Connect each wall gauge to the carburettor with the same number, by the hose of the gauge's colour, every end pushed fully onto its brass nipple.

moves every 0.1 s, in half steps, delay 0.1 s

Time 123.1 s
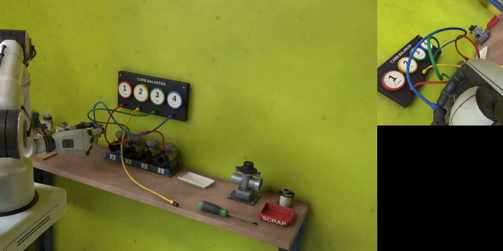C519 R421646656537493593593499463000t525552655i526577657m510564589r485561580l469559573e376561572

R547516511
R546516510
R543514509
R540514508
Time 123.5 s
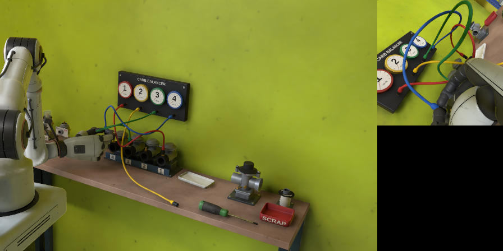C519 R430651659538494592593499462000t525552655i526577657m510564589r485561580l469559573e382565575

R532510506
R524506504
R510502501
R505500497
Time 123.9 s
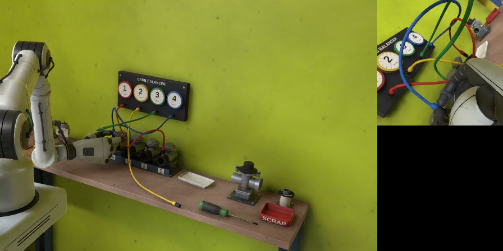C519 R436653661537494593593499462000t525552655i526577657m510564589r485561580l469559573e385566576

hold
hold
R502498499
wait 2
R503498498
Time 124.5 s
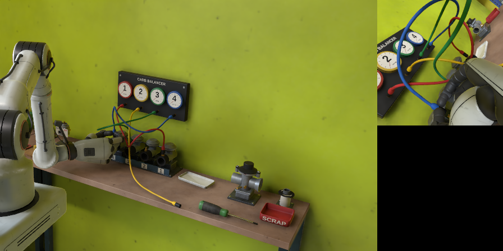C519 R437653661538494592593499462000t525552655i526577657m510564589r485561580l469559573e386566576

hold
R503498498
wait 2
R501500497
R498500497
R495502496
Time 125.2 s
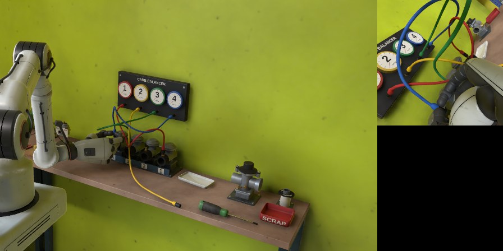C519 R437653661538494592593499462000t525552655i526577657m510564589r485561580l469559573e386567576

R496506498
R499510498
R501508497
R502506496
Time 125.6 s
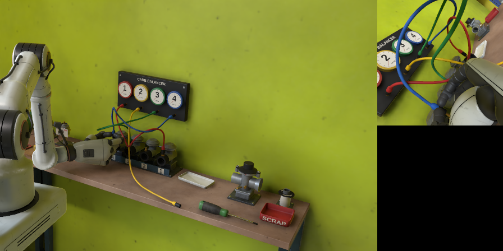C519 R436655660538494592593499462000t525552655i526577657m510564589r485561580l469559573e385568576

R503504498
R503508498
R502510496
R502508496
